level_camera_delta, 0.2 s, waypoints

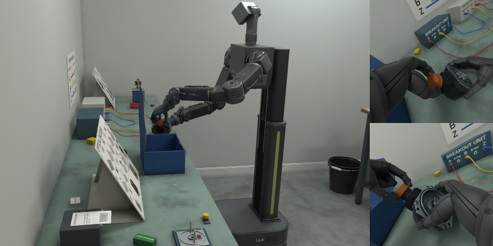R -114 588 2000, -12 33 -94, -99 -3 11, 81, tips 13 -6 104, 18 91 102, 3 86 106, -10 89 101, -23 93 82. L -119 532 1944, 4 96 26, 100 -1 -9, 35, tips 13 -16 104, 19 -66 105, 5 -62 105, -9 -35 49, -18 -35 45. Base. Camera 655, 1 26 96, 100 -2 0

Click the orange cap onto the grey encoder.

R500500500500500500486t495525501i500488504m500483499r501492502l502498501 L500502501500500500485t499495500i500500500m500505499r500500500l500500500
